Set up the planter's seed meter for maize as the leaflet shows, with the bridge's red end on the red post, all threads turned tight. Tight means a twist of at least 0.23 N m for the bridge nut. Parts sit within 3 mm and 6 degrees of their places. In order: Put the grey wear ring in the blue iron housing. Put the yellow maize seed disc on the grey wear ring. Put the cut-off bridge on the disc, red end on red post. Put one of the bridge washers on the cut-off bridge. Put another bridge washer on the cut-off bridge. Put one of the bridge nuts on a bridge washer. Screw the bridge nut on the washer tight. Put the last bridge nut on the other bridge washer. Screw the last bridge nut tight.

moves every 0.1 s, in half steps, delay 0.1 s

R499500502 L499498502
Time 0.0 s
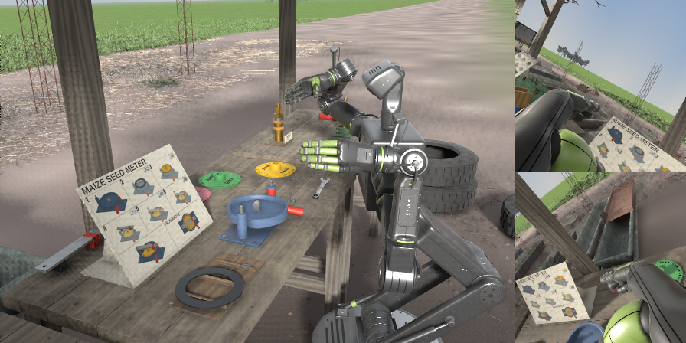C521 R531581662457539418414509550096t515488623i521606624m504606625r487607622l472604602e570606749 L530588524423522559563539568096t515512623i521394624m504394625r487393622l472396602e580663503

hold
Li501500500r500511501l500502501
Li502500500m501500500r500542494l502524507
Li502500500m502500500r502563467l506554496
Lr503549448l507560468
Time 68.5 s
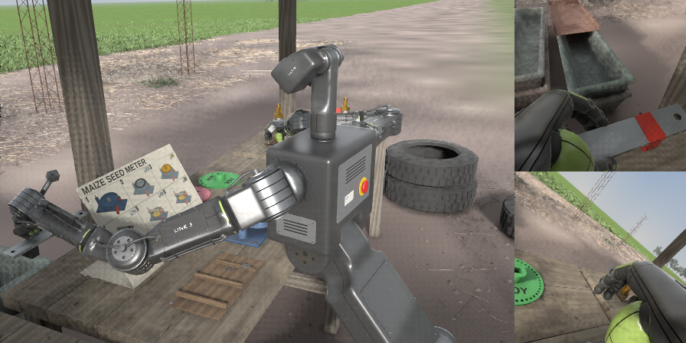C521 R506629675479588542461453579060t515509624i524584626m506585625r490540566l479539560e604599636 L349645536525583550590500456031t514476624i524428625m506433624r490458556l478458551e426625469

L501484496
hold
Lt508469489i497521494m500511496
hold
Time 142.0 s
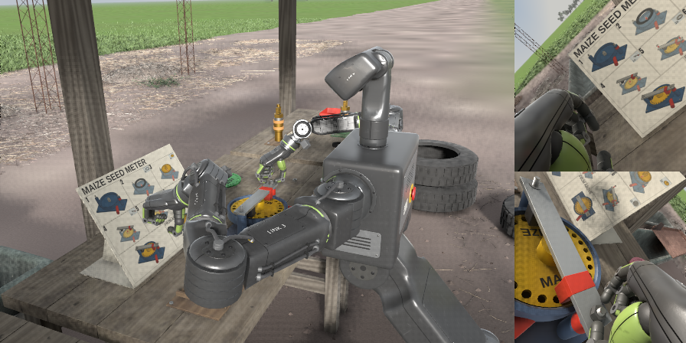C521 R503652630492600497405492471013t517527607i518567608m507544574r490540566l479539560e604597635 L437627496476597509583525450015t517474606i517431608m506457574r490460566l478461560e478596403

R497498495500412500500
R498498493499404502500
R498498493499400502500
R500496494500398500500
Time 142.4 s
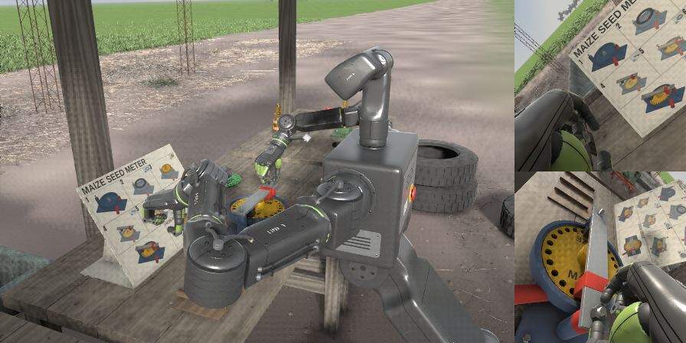C521 R503652629495600493443491418013t517527607i518567608m507544574r490540566l479539560e590593638 L437627496476597509583525450015t517474606i517431608m506457574r490460566l478461560e478596403

R500496494500398500500
R502498494500408500500t500505500i500495500
R501500496501424498500
R503498497501450498500i500495500e446496490
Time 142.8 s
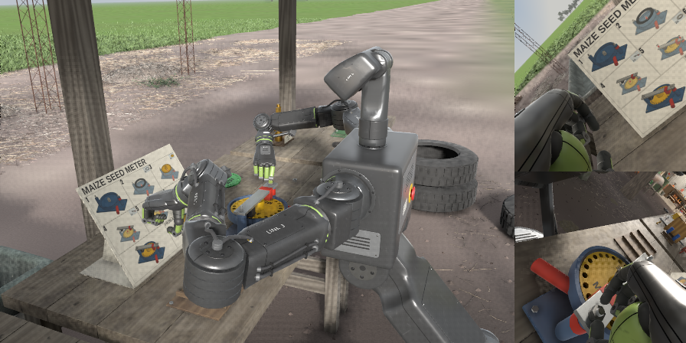C521 R502652628500600491509491401009t517530607i518564608m507544574r490540566l479539560e568593638 L436627496476597509583525450015t517474606i517431608m506457574r490460566l478461560e478596403

Rt500497500i500495500
R504498499502496501500t500500499i500498499l500500499
Rt501505497i501496497m500500497r500501498l500500498
Rt501509496i501493495r500500497l501500497
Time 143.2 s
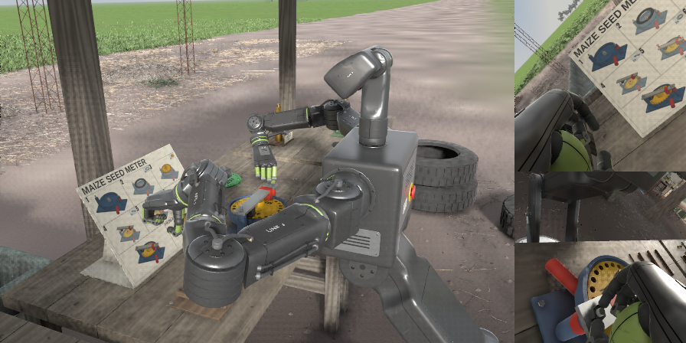C521 R503652628502600491525491403007t517530606i518560608m507544574r490540566l479539559e561592636 L436627496476597509583525450015t517474606i517431608m506457574r490460566l478461560e478595402

Rt501509496i501492496m500500497r500500497
R501498498500504500500t501511496i502490496m500500497r500500497l501500497
R501498498500522500500m500500497r500500497
R500498500500548500500t501510495m500500497r500500497l500500498
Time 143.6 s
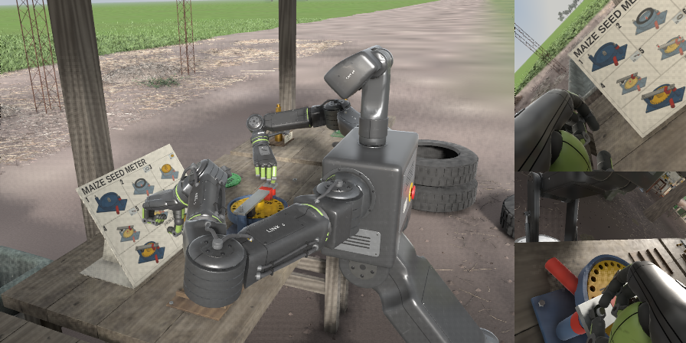C521 R503652628502600491522491403005t517532606i518559607m507544570r491540562l480539556e562592637 L436627496476597509583525450015t517474606i517431608m506457574r490460566l478461560e478595402

R502500501500574500500m500500497r500500497l500500498e575502510
R504500501500592500500
R504500501500600500500i501490494m500500497r499501498l500501498
R504500501500602500500
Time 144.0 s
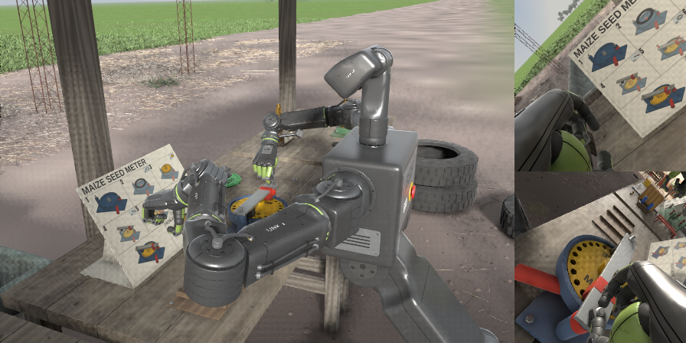C521 R502652629497600492465492407004t517532607i519560608m507544566r491540559l479539554e576593638 L436627496476597509583525450015t517474606i517431608m506457574r490460566l478461560e478595402

R504498501499596502500
R504500501502592501500m500501498r500501498l500501499
R504500499502586501500
R504498499499576502500
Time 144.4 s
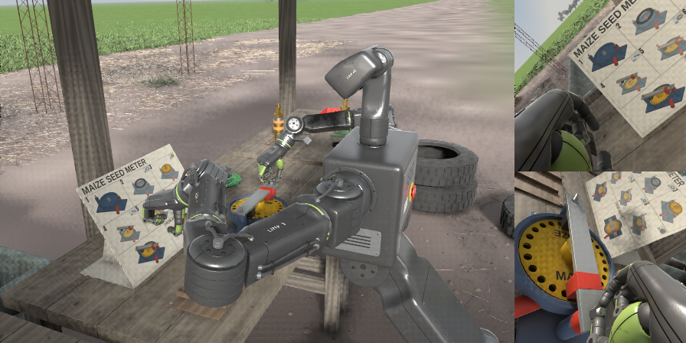C521 R503652629493600496413492452005t517532607i518560608m507544563r490541557l478541552e597595636 L437627496476597509583525450015t517474606i517431608m506457574r490460566l478461560e478595403

R503498499499570502500r500502499l500501499
R503498499500568500500
R503498499500568500500
R503498499500568500500
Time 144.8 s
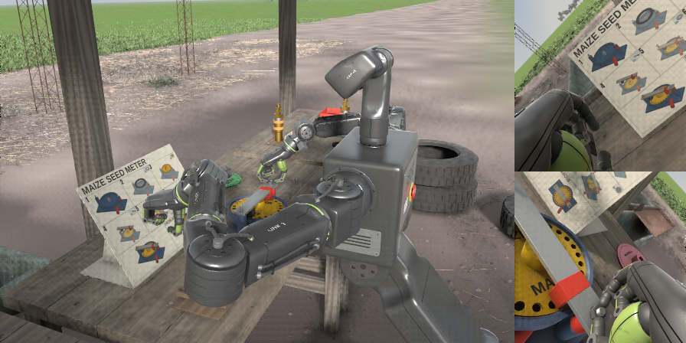C521 R503652630491600500400491502005t517532607i518560608m507545563r490543556l478542551e606597634 L437627496476597509583525450015t517474606i517431608m506457574r490460566l478461560e478595403

R503498497502572501500
R503498499502576501500
R503498499500580500500
R501498498500590500500
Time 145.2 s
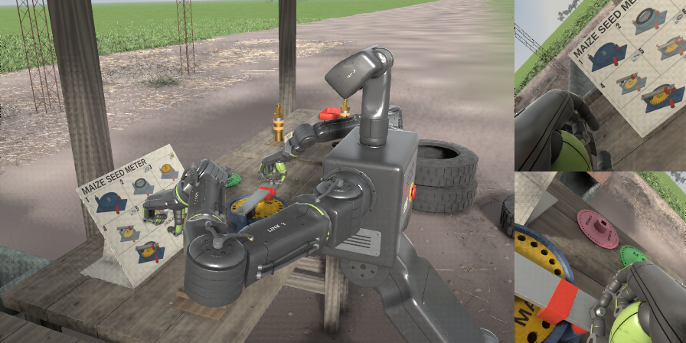C521 R504652630492600504416491553005t517532606i518560608m507545563r490543556l478542551e603597635 L437627496476597509583525450015t517474606i517431608m506457574r490460566l478461560e478595403

R501498496501600498500e384462520 Le502500501
R501498496501602498500
R501498498503602499500e367464499
R501498498503604499500
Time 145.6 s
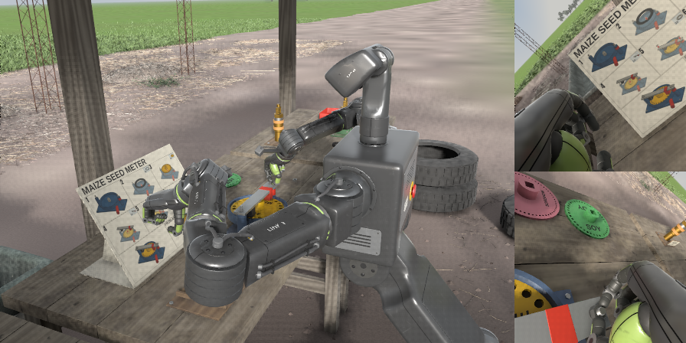C521 R504652629497600507472492596005t517532606i518560608m507545563r490543556l478542551e582591638 L437627496476597509583525450015t517474606i517431608m506457574r490460566l478461560e478595403

R501498498501604498500e386480482
R501498496499604497500e395460473
R501498498501600498500t501507496i501492496e413458471
R501498498501582498500t500502499i500498499e439470475
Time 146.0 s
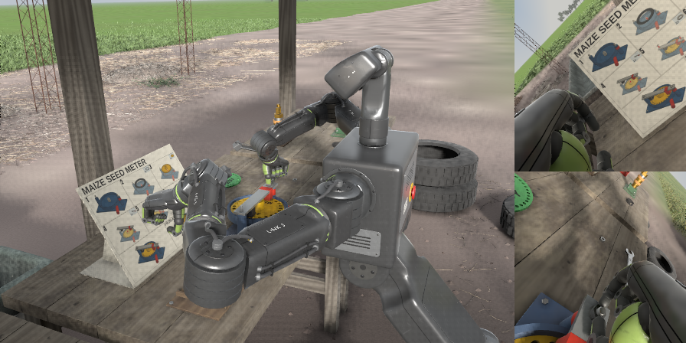C521 R505652629503600507546492588005t517532606i518560608m507545563r490543556l478542551e558585635 L436627496476597509583525450015t517474606i517431608m506457574r490460566l478461560e478595403

R503496499501560498500t500499500i500501500e456478479
R502496501499532497500t500496501i499503500
Rt500494500i499505500
R503498499500502500500
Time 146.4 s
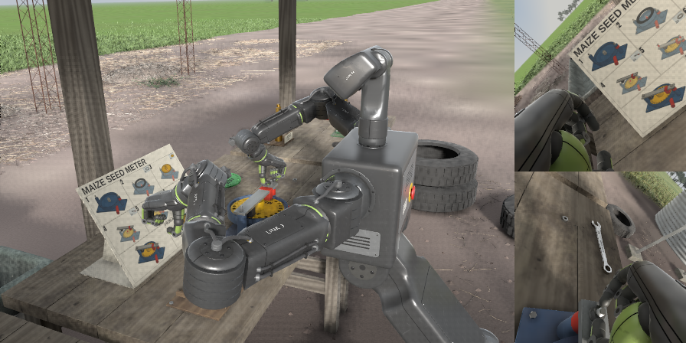C521 R505652629507600506575491566009t516530607i518562608m507545563r490543556l478542551e549581631 L436627496476597509583525450015t517474606i517431608m506457574r490460566l478461560e478596403

R503498499t501499500i500503500m500499503r500499502l500499501
Rt501500500m500499506r500497503l501497503
R502498501500494500500i500501500m500500506r500498506l500499504
R502498501500476500500m500500506r500499504l500499503
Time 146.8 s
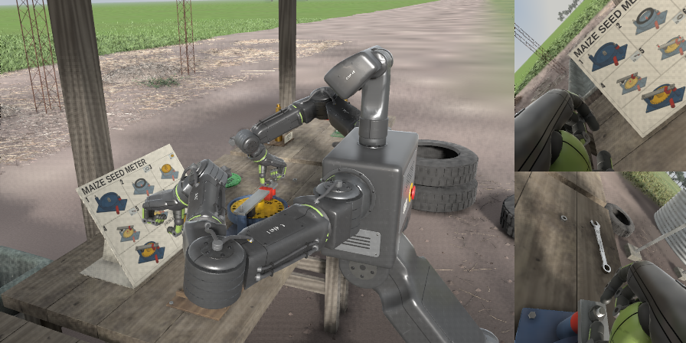C521 R505652629507600506575491566013t517527607i518566608m507544567r490541558l478540553e549581631 L436627496476597509583525450015t517474606i517431608m506457574r490460566l478461560e478596403

R502498501500456500500m500500505l500501504
R503498503500434500500m500500504r500500502
R503498503500418500500e554492516
R503496503500412500500r500500502l500500502
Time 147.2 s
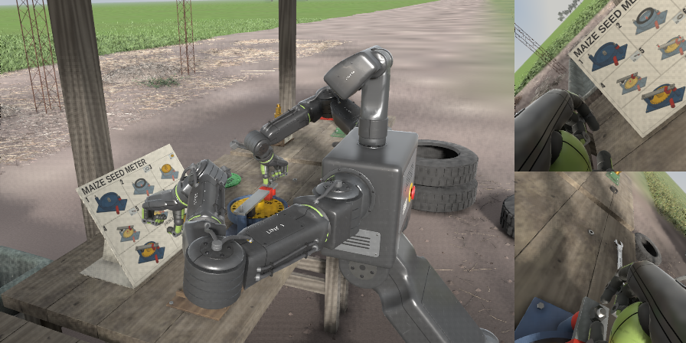C521 R505652629504600508544491589013t517527607i517567608m507544573r490540562l478540557e554580633 L436627496476597509583525450015t517474606i517431608m506457574r490460566l478461560e478596403

R501496503500410500500r500500502
R500498500500410500500r500500502e600536523
R499498502502410501500r500500502l501499501
R501498504502410501500e620552507
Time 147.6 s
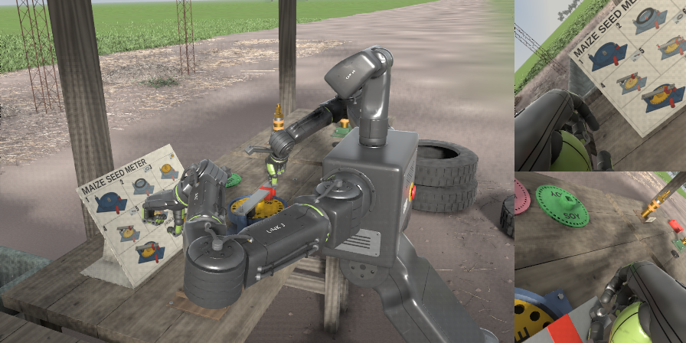C521 R504651629499600508478492597013t517527607i517567608m507544574r490540565l478540559e571583637 L436627496476597509583525450015t517474606i517431608m506457574r490460566l478461560e478595403

R501498503500410500500
R501498503500410500500
R499496502500412500500
R499498502498416499500
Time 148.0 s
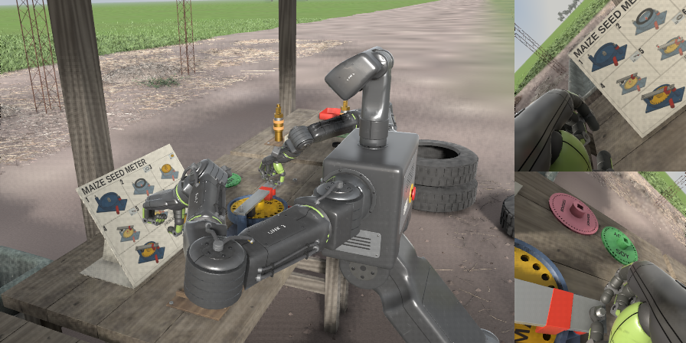C521 R504651630494600506422492562013t517527607i517567608m507544574r490540566l479539560e596593637 L437627496476597509583525450015t517474606i517431608m506457574r490460566l478461560e478596403

R497498501497422501500
R497496501499434502500
R497496501499444502500
R500498500499464502500
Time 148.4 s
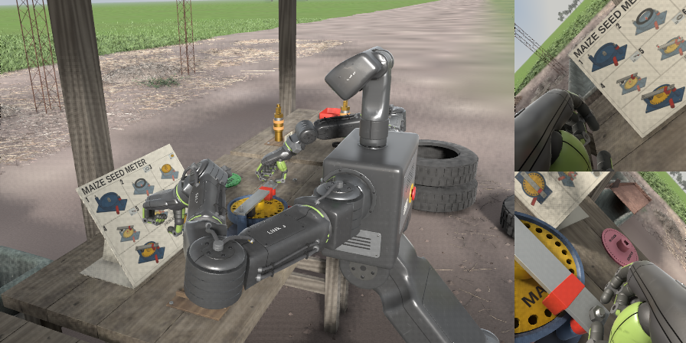C521 R503651630492600502401492513013t517527607i517567608m507544574r490540566l479539560e606598634 L437627496476597509583525450015t517474606i517431608m506457574r490460566l478461560e478596403

R500498500500484500500
R501498498500496500500
hold
hold
hold
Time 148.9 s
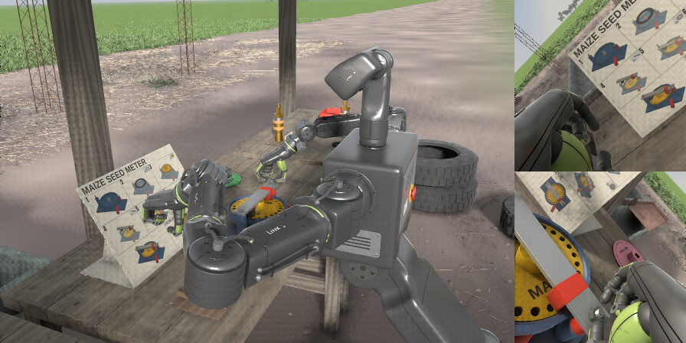C521 R503651630491600500400491502013t517527607i517567608m507544574r490540566l479539560e606598634 L437627496476597509583525450015t517474606i517431608m506457574r490460566l478461560e478596403

R501500498t500503500i500497500
Rt501505500i501495500
Ri501495500
R501498498t500503500i500495500
Rt500497500i500495500
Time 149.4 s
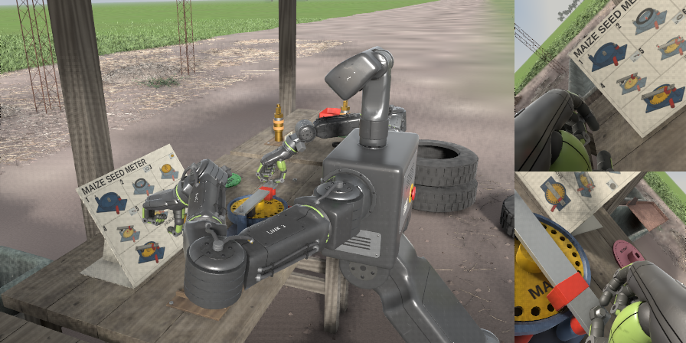C521 R503651629491600500400491502007t518531607i518562608m507544574r490540566l479539560e606598634 L437627496476597509583525450015t517474606i517431608m506457574r490460566l478461560e478596403

Ri501495500
Rt500500499i500498499
Rt501510496i502492495m500500499r500500498l500500498
Rt502517492i503486490m500500497r500500497
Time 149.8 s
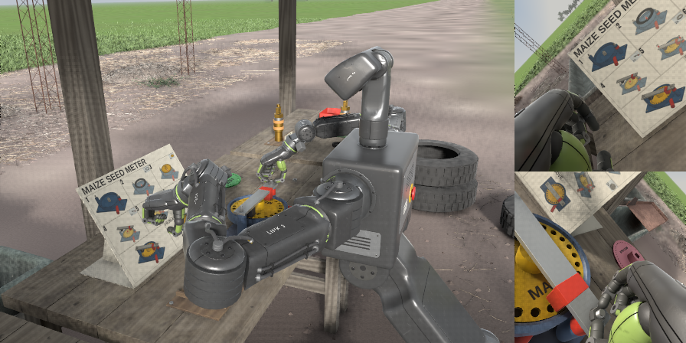C521 R503651629491600500400491502006t517529606i518558608m507544574r490540566l479539560e606598634 L436627496476597509583525450015t517474606i517431608m506457574r490460566l478461560e478596403

Rt502520490i503483488l501500497
Rm500500497r500500497
R501500498500510500500t502520489i504480487m500500497r500500497l501501498
R501500496500524500500m500500497r500500497l500500498
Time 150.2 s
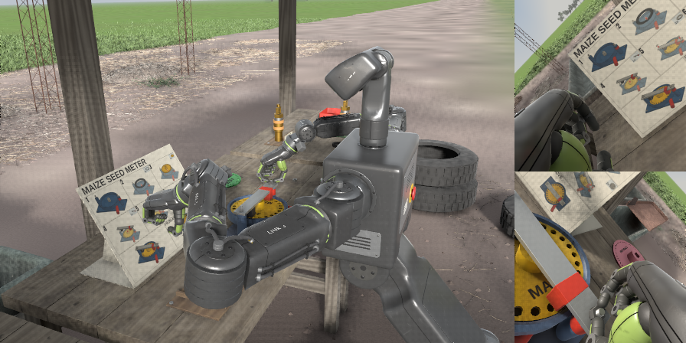C521 R503651630491600500400491503005t518532607i520559608m507544570r490540562l479539556e606598634 L437627496476597509583525450015t517474606i517431608m506457574r490460566l478461560e478596403

R501500498500532500500m500500497r500500497l500500498
R500500500500534500500
R502500501500536500500t504520488m500500497r500501497l500501498
R502500501500534500500
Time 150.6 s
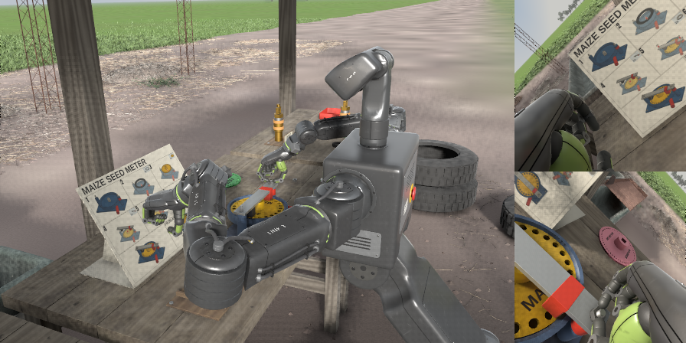C521 R503651629492600502404492525005t516532607i518559609m507544566r491540559l479540554e606598634 L437627496476597509583526450015t517474606i517431608m506457574r490460566l478461560e478596403

R500500500502524501500m500500497r499501498l500501498
hold
R500500500500502500500
Rm500501499r500502499l500501499
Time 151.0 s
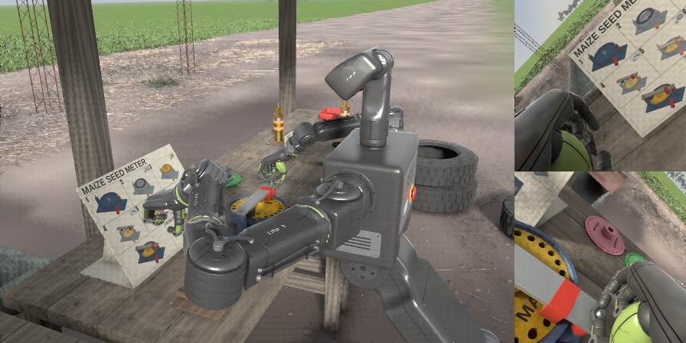C521 R503651629492600504408491539004t515532607i518559609m507544563r490541557l478541552e604597634 L437627496476597509583526450015t517474606i517431608m506457574r490460566l478461560e478596403

R502500501500502500500
R502500501500512500500
R502500501500528500500
R502500501500538500500
R502500501500540500500e468482508
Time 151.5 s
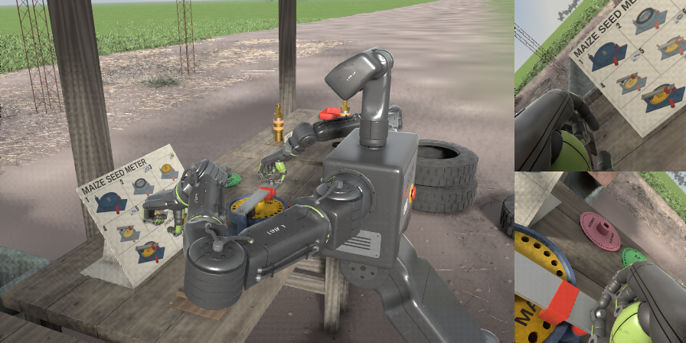C521 R503651629493600504412491548005t515532607i518559609m507545562r490543556l478542551e602596635 L437627496476597509583525450015t517474606i517431608m506457574r490460566l478461560e478596403

R502500501500528500500
hold
hold
hold
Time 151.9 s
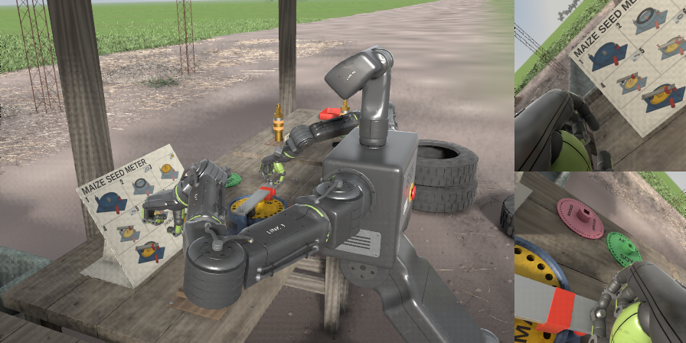C521 R503651629494600506423491564005t515532607i518559609m507545562r490543556l478542551e598594636 L436627496476597509583525450015t517474606i517431608m506457574r490460566l478461560e478596403

R503500499500516500500
R503500499499532502500t506520487
R503500499499538502500
R503500499500536500500
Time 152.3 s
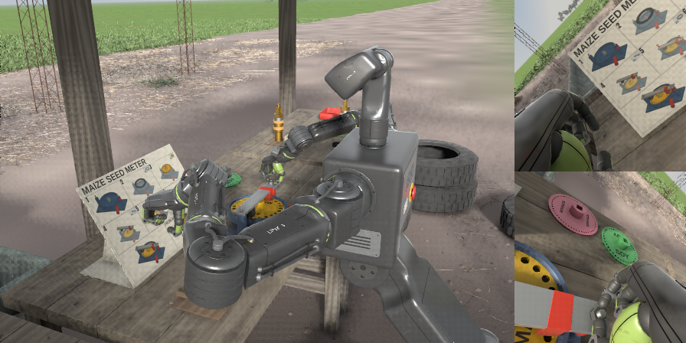C521 R503651629494600506431491572005t515532607i518559609m507545562r490543556l478542551e595593637 L436627496476597509583525450015t517474606i517431608m506457574r490460566l478461560e478596403

R503500499500524500500
hold
hold
R503500499500518500500
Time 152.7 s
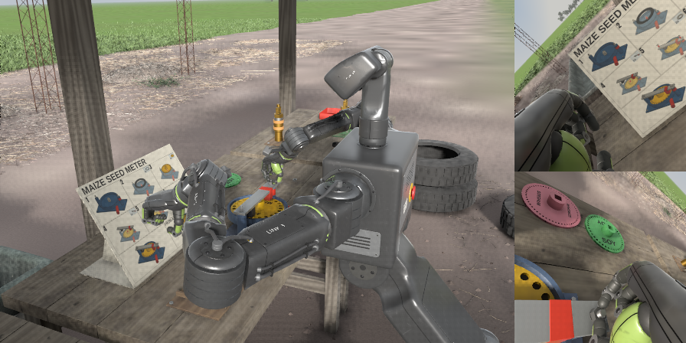C521 R503651629495600507444491582005t515532607i518559609m507545562r490543556l478542551e589591638 L436627496476597509583525450015t517474606i517431608m506457574r490460566l478461560e478596403

R503500499500532500500
R503500499500538500500e451482502
R503500499500538500500
R503500499500524500500
